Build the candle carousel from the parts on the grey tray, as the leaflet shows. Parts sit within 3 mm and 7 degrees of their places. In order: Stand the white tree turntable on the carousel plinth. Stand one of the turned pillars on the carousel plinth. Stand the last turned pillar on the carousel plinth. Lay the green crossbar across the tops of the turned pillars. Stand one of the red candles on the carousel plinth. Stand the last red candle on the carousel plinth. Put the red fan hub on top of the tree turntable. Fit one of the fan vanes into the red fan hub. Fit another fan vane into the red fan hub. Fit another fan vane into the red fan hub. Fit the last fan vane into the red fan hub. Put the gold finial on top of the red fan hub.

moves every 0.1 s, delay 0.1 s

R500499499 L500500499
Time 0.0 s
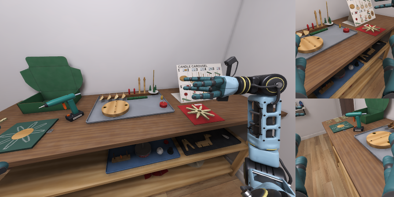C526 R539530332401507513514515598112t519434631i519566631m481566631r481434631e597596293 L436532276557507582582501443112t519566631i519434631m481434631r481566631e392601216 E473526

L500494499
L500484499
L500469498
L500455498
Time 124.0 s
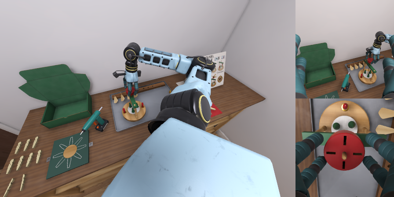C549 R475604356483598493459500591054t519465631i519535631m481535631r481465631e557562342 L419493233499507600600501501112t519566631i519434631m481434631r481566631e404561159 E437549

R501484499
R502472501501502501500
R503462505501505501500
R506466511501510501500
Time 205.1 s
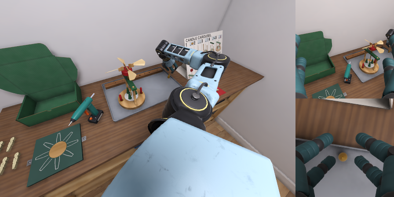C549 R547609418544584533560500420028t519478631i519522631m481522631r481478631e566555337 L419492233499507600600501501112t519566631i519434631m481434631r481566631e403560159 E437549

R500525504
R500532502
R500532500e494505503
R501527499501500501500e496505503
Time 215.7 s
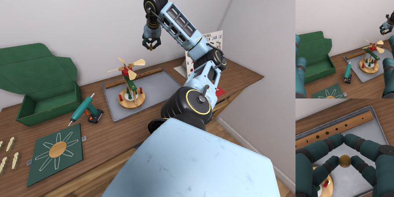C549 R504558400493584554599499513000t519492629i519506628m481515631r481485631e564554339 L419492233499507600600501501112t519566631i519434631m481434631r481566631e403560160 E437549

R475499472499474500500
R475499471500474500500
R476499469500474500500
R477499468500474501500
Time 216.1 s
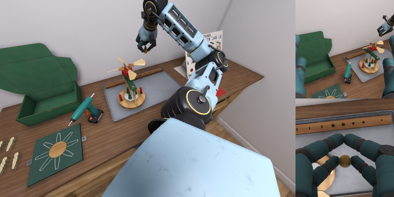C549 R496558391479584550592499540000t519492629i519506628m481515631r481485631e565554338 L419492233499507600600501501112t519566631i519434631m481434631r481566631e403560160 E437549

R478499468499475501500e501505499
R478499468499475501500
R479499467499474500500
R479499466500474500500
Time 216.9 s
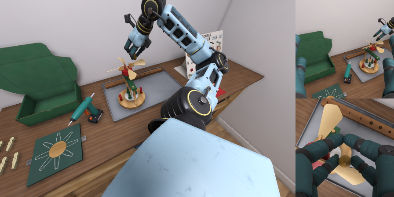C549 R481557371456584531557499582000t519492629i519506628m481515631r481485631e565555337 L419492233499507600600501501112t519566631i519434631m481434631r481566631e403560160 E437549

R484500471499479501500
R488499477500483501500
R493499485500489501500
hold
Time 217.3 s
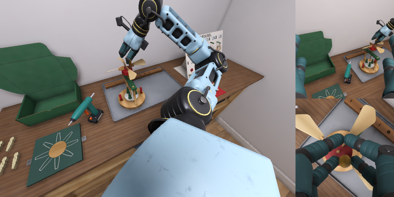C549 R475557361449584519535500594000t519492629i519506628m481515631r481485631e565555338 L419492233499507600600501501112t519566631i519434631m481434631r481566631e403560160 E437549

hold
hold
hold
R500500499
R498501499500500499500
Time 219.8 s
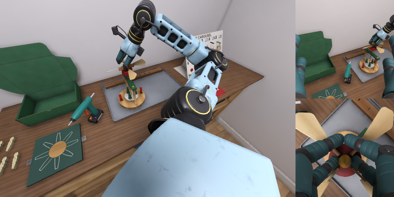C549 R471564360450585516530500595000t519492629i519506628m481515631r481485631e564554338 L419492233499507600600501501112t519566631i519434631m481434631r481566631e403560160 E437549

Rt500469503i500538503m500529501r500470501
Rt500469500i500535501m500530500r500470500
Rt500480499
Rt500490498
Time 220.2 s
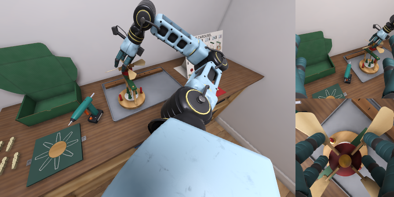C549 R471564360450585516530500595059t519462633i519538633m481538633r481462633e564554338 L419492233499507600600501501112t519566631i519434631m481434631r481566631e403560160 E437549

Ri500504499m500504499
hold
hold
hold
R500492499
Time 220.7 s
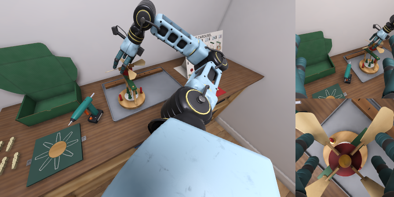C549 R471564360450585516530500595080t519452631i519548631m481548631r481453631e564554338 L419492233499507600600501501112t519566631i519434631m481434631r481566631e403560160 E437549

R500482499
R501468499
R501456499
R501454499
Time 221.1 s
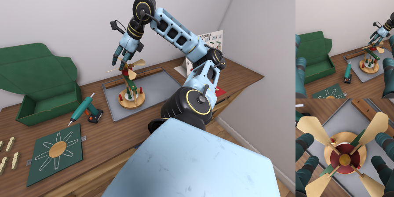C549 R471558360450585516530500595080t519452631i519548631m481548631r481453631e562553340 L419492233499507600600501501112t519566631i519434631m481434631r481566631e403560160 E437549

R500459499
R500472499
hold
R501493498
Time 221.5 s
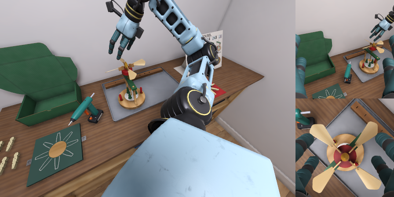C549 R471546360450585515530501595080t519452631i519548631m481548631r481453631e556550343 L419492233499507600600501501112t519566631i519434631m481434631r481566631e403560160 E437549

hold
hold
hold
R501505492
R502512485
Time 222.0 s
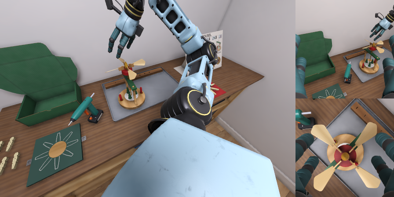C549 R471545360450585516530500595080t519452631i519548631m481548631r481453631e555549344 L419492233499507600600501501112t519566631i519434631m481434631r481566631e403560160 E437549

R503521477
R503527474e516512491 Le500500501
R503528478e515512490
R502526485e512512492
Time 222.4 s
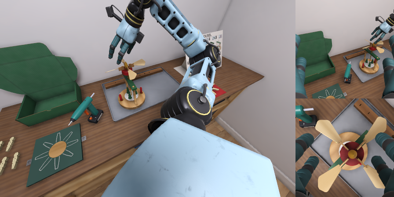C549 R472551355450585516531500595080t519452631i519548631m481548631r481453631e559551342 L419492233499507600600501501112t519566631i519434631m481434631r481566631e403560160 E437549

R501518492499500500500
R501510496
hold
hold
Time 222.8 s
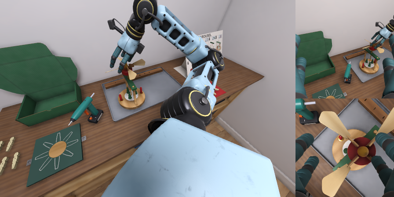C549 R472558351450585516531500595080t519452631i519548631m481548631r481453631e562554340 L419492233499507600600501501112t519566631i519434631m481434631r481566631e403560160 E437549

hold
hold
R501501499
R501503499
R501505499
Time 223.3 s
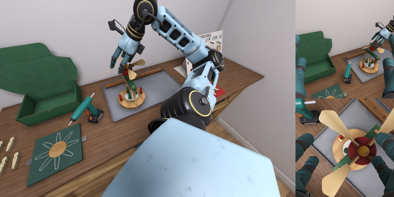C549 R472558351450585515531501595080t519452631i519548631m481548631r481453631e562554340 L419492233499507600600501501112t519566631i519434631m481434631r481566631e403560160 E437549

R501504499
R501503499
R500502499
R500502499
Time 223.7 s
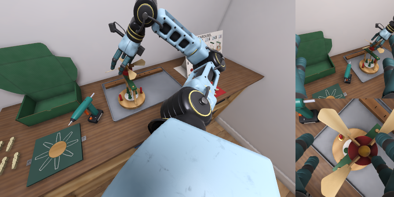C549 R472560351450585515531501595080t519452631i519548631m481548631r481453631e563555339 L419492233499507600600501501112t519566631i519434631m481434631r481566631e403560160 E437549

hold
R501501499
hold
hold
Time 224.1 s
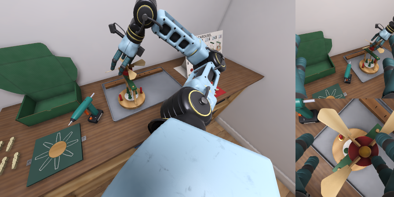C549 R472560351450585515531501595080t519452631i519548631m481548631r481453631e563555339 L419492233499507600600501501112t519566631i519434631m481434631r481566631e403560160 E437549

R501500499
hold
hold
hold
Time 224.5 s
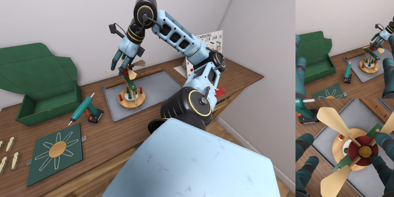C549 R472560351450585515531501595080t519452631i519548631m481548631r481453631e563555339 L419492233499507600600501501112t519566631i519434631m481434631r481566631e403560160 E437549

R501492499
R501482500
R501470502
R501461506
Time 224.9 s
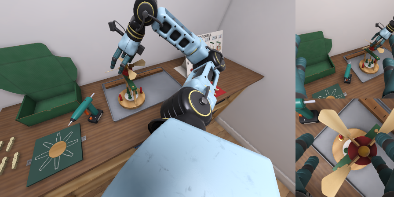C549 R472557351450585515531501595080t519452631i519548631m481548631r481453631e563554339 L419492233499507600600501501112t519566631i519434631m481434631r481566631e403560160 E437549

R502455511
R503455516
R503461516
R503469513
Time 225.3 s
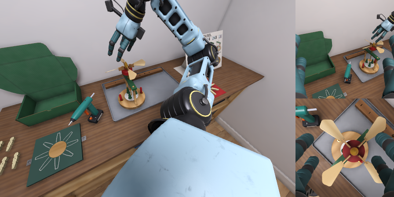C549 R473544355450585515530501595080t519452631i519548631m481548631r481453631e557550343 L419492233499507600600501501112t519566631i519434631m481434631r481566631e403560160 E437549

R502480508501500500500
hold
hold
hold
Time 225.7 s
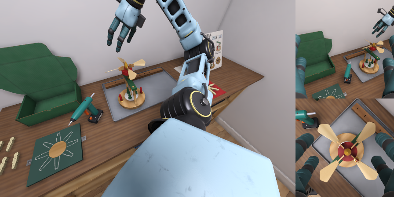C549 R473538358450585515530501595080t519452631i519548631m481548631r481453631e552547345 L419492233499507600600501501112t519566631i519434631m481434631r481566631e403560160 E437549

hold
hold
hold
hold
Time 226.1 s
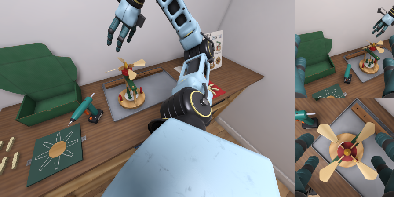C549 R473538358450585516530500595080t519452631i519548631m481548631r481453631e552547345 L419492233499507600600501501112t519566631i519434631m481434631r481566631e403560160 E437549

hold
hold
hold
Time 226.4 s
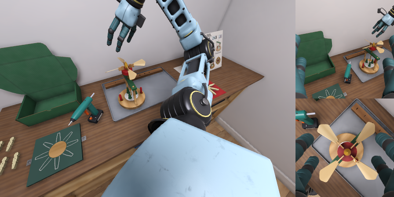C549 R473538358450585516530500595080t519452631i519548631m481548631r481453631e552547345 L419492233499507600600501501112t519566631i519434631m481434631r481566631e403560160 E437549

R501499499
done
